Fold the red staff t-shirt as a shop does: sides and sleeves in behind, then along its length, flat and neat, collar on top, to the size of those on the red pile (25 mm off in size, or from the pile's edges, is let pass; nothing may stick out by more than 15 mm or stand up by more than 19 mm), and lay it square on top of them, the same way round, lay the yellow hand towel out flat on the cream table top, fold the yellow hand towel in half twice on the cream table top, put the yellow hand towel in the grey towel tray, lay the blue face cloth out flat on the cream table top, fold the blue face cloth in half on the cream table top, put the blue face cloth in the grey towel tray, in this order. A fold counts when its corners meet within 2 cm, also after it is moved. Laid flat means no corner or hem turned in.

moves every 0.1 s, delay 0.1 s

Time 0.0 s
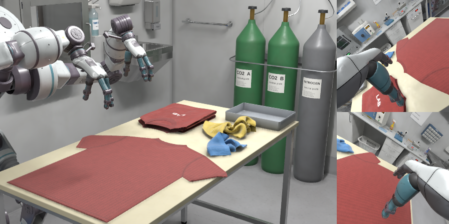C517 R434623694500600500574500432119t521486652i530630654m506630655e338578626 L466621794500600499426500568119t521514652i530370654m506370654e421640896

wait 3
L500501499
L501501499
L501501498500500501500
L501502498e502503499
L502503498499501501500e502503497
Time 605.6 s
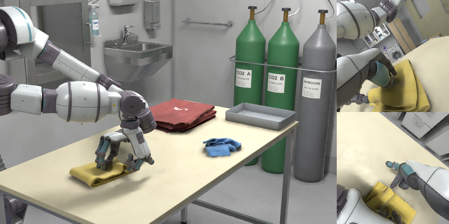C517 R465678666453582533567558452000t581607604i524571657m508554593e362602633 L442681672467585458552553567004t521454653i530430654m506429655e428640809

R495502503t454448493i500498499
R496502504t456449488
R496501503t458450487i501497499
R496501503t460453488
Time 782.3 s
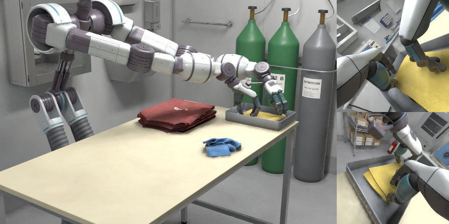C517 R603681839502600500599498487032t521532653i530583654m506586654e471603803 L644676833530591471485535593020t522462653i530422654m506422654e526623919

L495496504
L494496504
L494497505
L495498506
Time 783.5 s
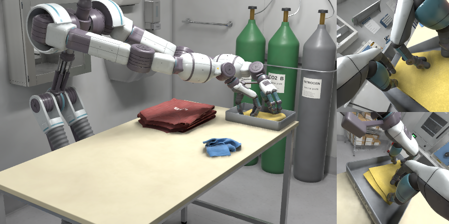C517 R603681839502600500599498487032t521532653i530583654m506586654e471603803 L638677839530591471485535593020t522462653i530422654m506422654e522628931

L498505502
L499504501
L499503501
L499502501
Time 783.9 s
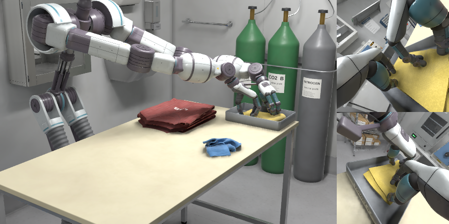C517 R603681839502600500599498487032t521532653i530583654m506586654e471603803 L637679840530591471485535593020t522462653i530422654m506422654e522628932

L498501501
L498500502
L498500502t500501501
L498500502e500498506
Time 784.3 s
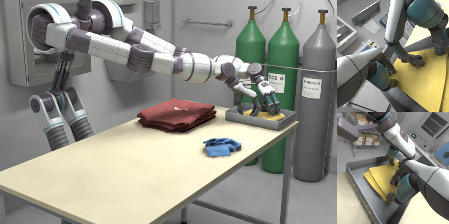C517 R603681839502600500599498487032t521532653i530583654m506586654e471603803 L637679840530591471485535593019t521462653i530422654m506422654e521629933

L497501502
L497500503
L497500502
L498500501
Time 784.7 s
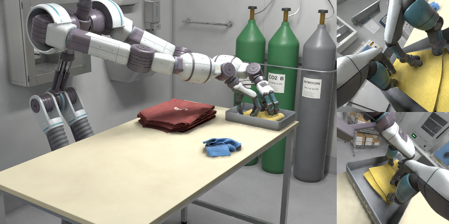C517 R603681839502600500599498487032t521532653i530583654m506586654e471603802 L635679841530591471485534593019t521462654i530422654m506422654e521628935

L498501501
L498501502
L498501502
hold
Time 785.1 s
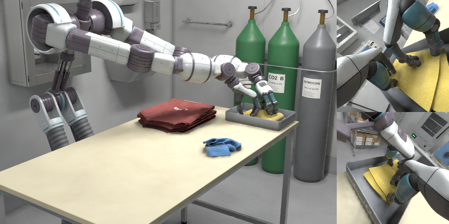C517 R603681839502600500599498487032t521532653i530583654m506586654e471603802 L634679842531591471485535593020t521462654i530422654m506422654e520629937

hold
L500500500
hold
hold
Lt501501499
hold
L500501500
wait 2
L500498500t500501501
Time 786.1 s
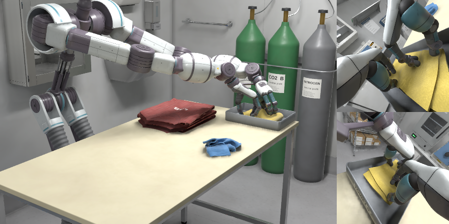C517 R603681839502600500599498487032t521532653i530583654m506586654e471603802 L634679842530591471485535593020t521462652i530422654m506422654e520629938

L500496501
L500494501
L500492501
L501490501
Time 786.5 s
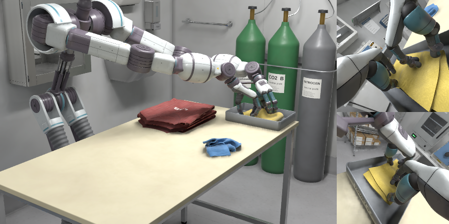C517 R603681839502600500599498487032t521532653i530583654m506586654e471603802 L634677842530591471485535593021t521463653i530422654m506422654e520628938

L501489501t500499500
L500490500
L500492501
L500495502500500501500
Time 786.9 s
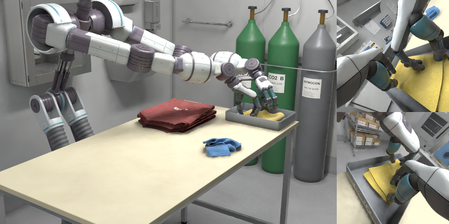C517 R603681839502600500599498487032t521532653i530583654m506586654e471603802 L634672843530591471485535593020t521462653i530422654m506422654e521626940

L499496503499499502500
L498496504499498503500
L497496505499498504500
L496497506498498505500
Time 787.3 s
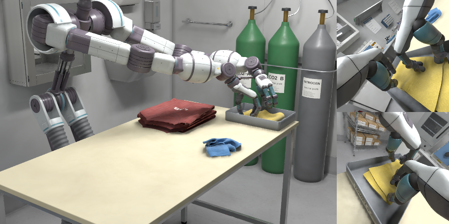C517 R603681839502600500599498487032t521532653i530583654m506586654e471603802 L633670844528591471482535592020t521462653i530422654m506422654e520626942

L495498507498497506500
L495498508497497507500
L495498508497497508500
L495498508497496508500
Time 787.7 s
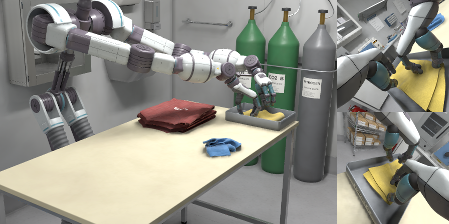C517 R603681839502600500599498487032t521532653i530583654m506586654e471603802 L631669847521593468475536590020t521462653i530422654m506422654e520625945

L495498507497496507500e498496510
L494499507497497506500
L495500507497498506500
L495502507497497506500
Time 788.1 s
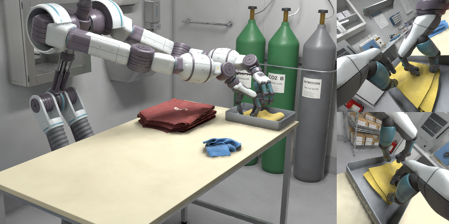C517 R603681839502600500599498487032t521532653i530583654m506586654e471603803 L628668850513593465466537587020t521462653i530422654m506422654e519624949

L494503507496497506500
L494504507496497506500
L494504507496498506500
L493505507496498506500
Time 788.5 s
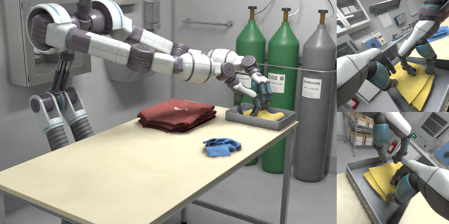C517 R603681839502600500599498487032t521532653i530583654m506586654e471603803 L625669853506592460459539583020t521462653i530422654m506422654e517625952

L493507508496497506500
L493508507496497506500
L494507507496497505500
L495507506496498505500
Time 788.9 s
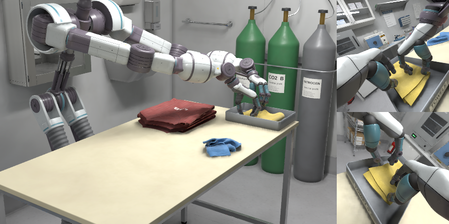C517 R603681839502600500599498487032t521532653i530583654m506586654e471603803 L622672856500589455453540579020t521462653i530422654m506422654e514627955

L496506505497498504500
L497505503498499503500
L498503502
L499502500499500501500
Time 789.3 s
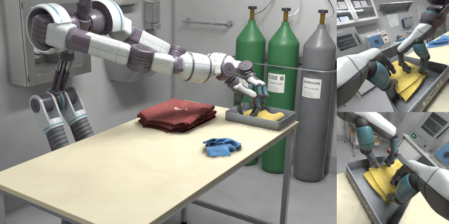C517 R603681839502600500599498487032t521532653i530583654m506586654e471603803 L620674858497587451449540576020t521462653i530422654m506422654e512629957

L499501500
hold
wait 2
L501501500
L501502500
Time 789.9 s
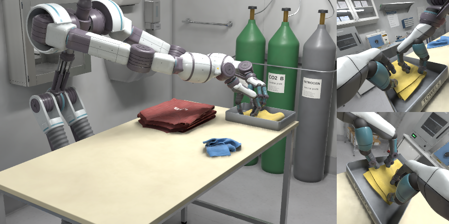C517 R603681839502600500599498487032t521532653i530583654m506586654e470603803 L619674858496587451449541576020t521462653i530422654m506422654e512629957

L502504499
L502505499
L502505499
L502504499
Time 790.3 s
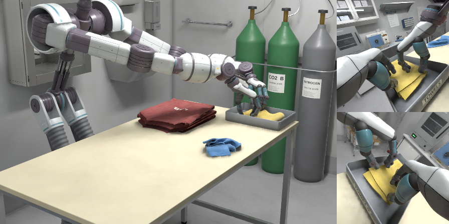C517 R603681839502600500599498487032t521532653i530583654m506586654e470603803 L620676858496587451449541576020t521462653i530422654m506422654e512630956

L502504499
L501503500
hold
L499500501
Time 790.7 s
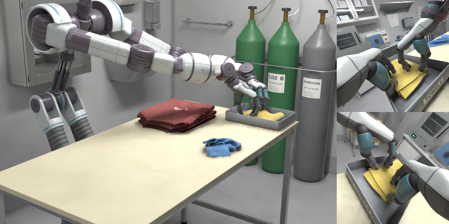C517 R603681839502600500599498487032t521532653i530583654m506586654e470603803 L621677858496587451449541576020t521462653i530422654m506422654e512631955

L498500501
L498501501
L498501502
L498500502
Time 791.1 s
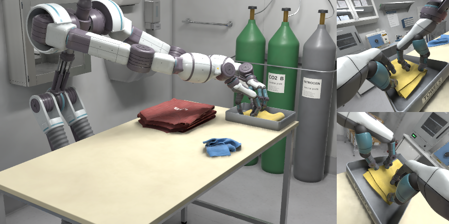C517 R603681839502600500599498487032t521532653i530583654m506586654e470603803 L620677858496587451449541576020t521462653i530422654m506422654e512631956

L498500502
L498500502e499496505
L498500502
L498499502
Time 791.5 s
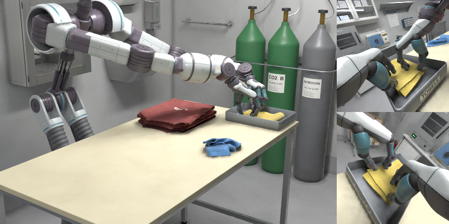C517 R603681839502600500599498487032t521532653i530583654m506586654e470603803 L619677859496587451449541575020t521462653i530422654m506422654e511630958

L497501501
L498501501
L498501502
hold
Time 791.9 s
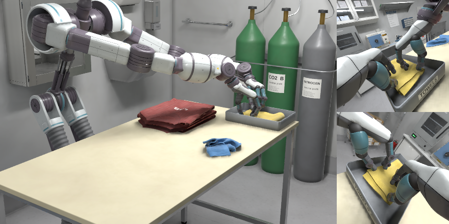C517 R603681839502600500599498487032t521532653i530583654m506586654e470603803 L618677859496587451449541576020t521462653i530422654m506422654e511630959

hold
hold
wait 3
L499500500
hold
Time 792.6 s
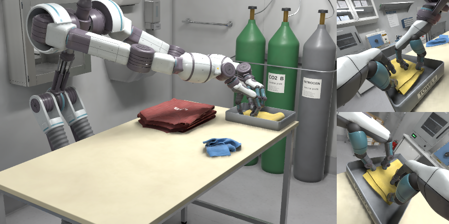C517 R603681839502600500599498487032t521532653i530583654m506586654e470603803 L617677860496587451449541576020t521462653i530422654m506422654e510630959

L498501501
L498501501
L498500501
L498499501
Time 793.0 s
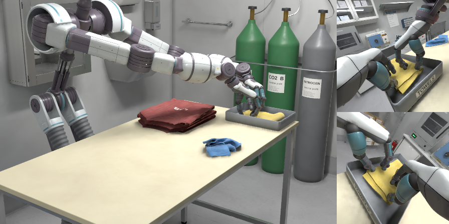C517 R603681839502600500599498487032t521532653i530583654m506586654e470603803 L617678860496587451449541576020t521462653i530422654m506422654e510630960

L498500502
L498501502
L498501501
L498500501
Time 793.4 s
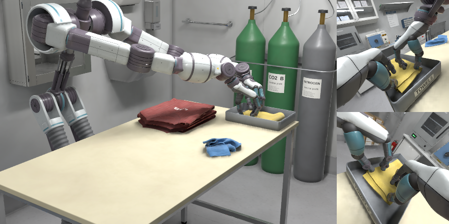C517 R603681839502600500599498487032t521532653i530583654m506586654e470603803 L615677861496587451449541576020t521462653i530422654m506422654e509630962

L499500501
L499500501
hold
hold
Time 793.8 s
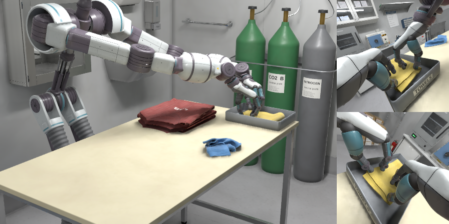C517 R603681839502600500599498487032t521532653i530583654m506586654e470603803 L615677861496587451449541576020t521462653i530422654m506422654e509629962

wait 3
L501499499
L502497499
L503495498
L504496497
L505498497
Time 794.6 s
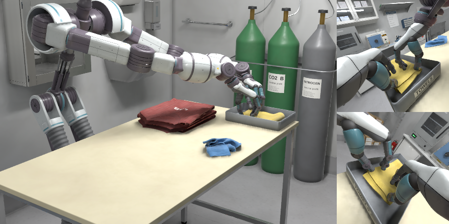C517 R603681839502600500599498487032t521532653i530583654m506586654e470603803 L616676861496587451449541576020t521462653i530422654m506422654e509629962

L505500497
L505500497
L504501497
L503501497
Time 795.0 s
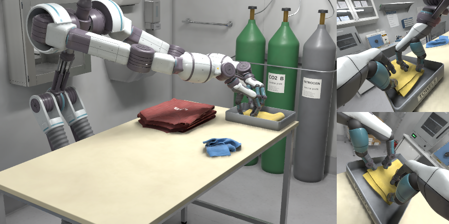C517 R603681839502600500599498487032t521532653i530583654m506586654e470603803 L618676859496587451449541576020t521462653i530422654m506422654e511629959

L503502498
L502502499
L501503500
L500504500
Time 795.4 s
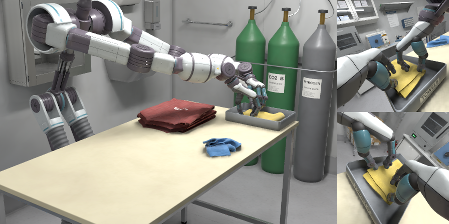C517 R603681839502600500599498487032t521532653i530583654m506586654e470603803 L619676858496587451449541576020t521462653i530422654m506422654e511630958

L500505500
L500504500
L500503500
hold
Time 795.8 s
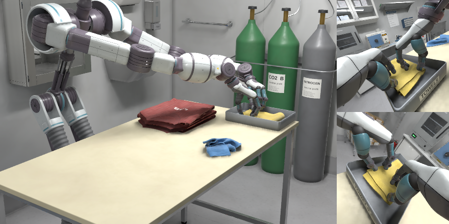C517 R603681839502600500599498487032t521532653i530583654m506586654e470603803 L619678858496587451449541576020t521462653i530422654m506422654e511631957

R499501500 L499501501
R499501501 L498501502
R499501501 L498500502
R498501502 L498500502
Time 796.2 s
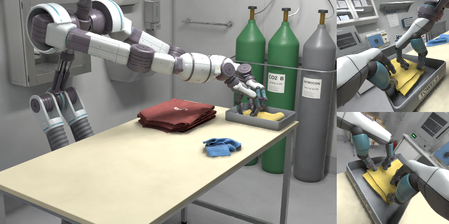C517 R603681840502600500599498487032t521532653i530583654m506586654e470603802 L618678859496587451449541576019t521462653i530422654m506422654e511631958

R498500502 L497501502t500501500
R498500502 L497501502
R498501502 L497500502
R498501502 L497500502
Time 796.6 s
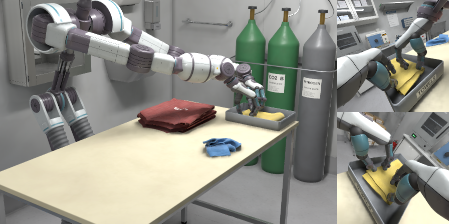C517 R602681840502600500599498487032t521532653i530583655m506586654e470603801 L617678860496587451449541576019t521462653i530422654m506422654e510631960

R498501502 L496500502
R498501503 L496501503
R497501503 L497501503
R497501502 L497501503
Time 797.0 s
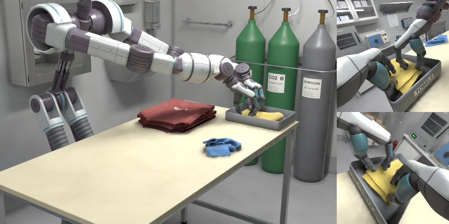C517 R601681841502600500599498487032t521532653i530583655m506586654e470603800 L615678861496587451449541576019t521462653i530422654m506422654e509630961

R498501501 L497500503t500502500
R498501502 L497500503
R498501502 L497500502
R498501502 L497500502e499496506
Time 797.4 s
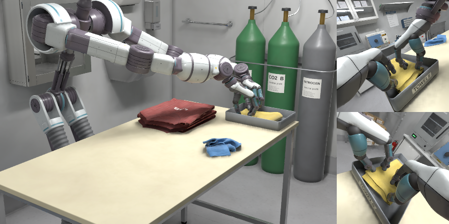C517 R600681842502600500599498487032t521532653i530583655m506586654e470604799 L614678862496587451449541576020t521462653i530422654m506422654e508630963

R498501501 L497500502
R498500501 L497500502t500501501
R499500502 L497501502
R499501502
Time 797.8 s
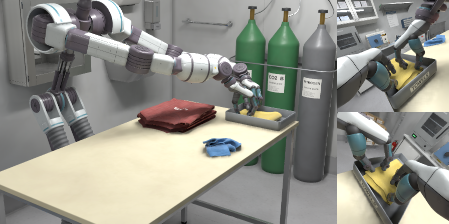C517 R599681842502600500599498487032t521532653i530583655m506586654e469604798 L613678863496587451449541576021t521463653i530422654m506422654e507629965

L499500501
Re498505499
hold
Lt501500500
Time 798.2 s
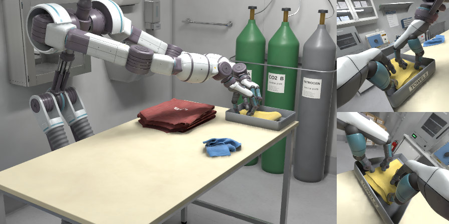C517 R599681843502600500599498487032t521532653i530583655m506586654e469605798 L612678863496587451449541576021t521463654i530422654m506422654e507629966

R500500500
hold
L500501500t500499499
hold
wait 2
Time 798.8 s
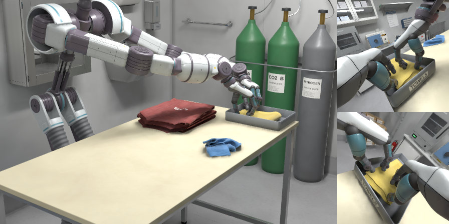C517 R599681843502600500599498487032t521532653i530583655m506585654e469605797 L612678863496587451449541576019t522462653i530422654m506422654e507629966

R500500500
R500498500
R500495500
R500493500
R500492500
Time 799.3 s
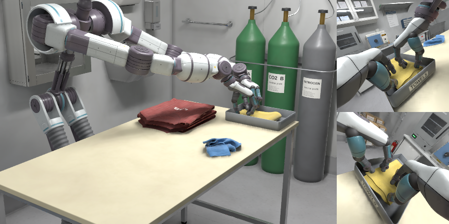C517 R599680843502600500599498487032t521532653i530583655m506585654e469605797 L612678863496587451449541576019t522462653i530422654m506422654e507629966

R500491500t500498500i500503500m500501501
R500489500t500495500i500506500m500504501
R500490499
R500494499
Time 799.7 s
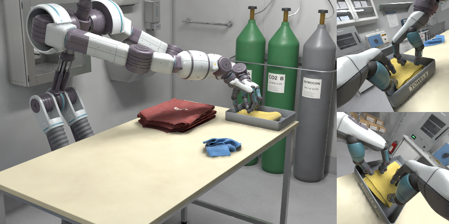C517 R599675843502600500599498487040t521528653i530588655m506588655e469602795 L612678863496587451449541576019t522462653i530422654m506422654e507629966

hold
hold
R500497500 L500499500
R500494499 L500497500
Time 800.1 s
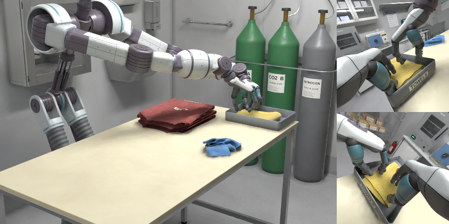C517 R599675843501600500599498487042t521527653i530589655m506589655e469602795 L612678863496587451449541576019t522462653i530422654m506422654e507629966

R499490499 L500495500
R498487499 L500494500
R499483498 L500493500
R499482498 L500492499
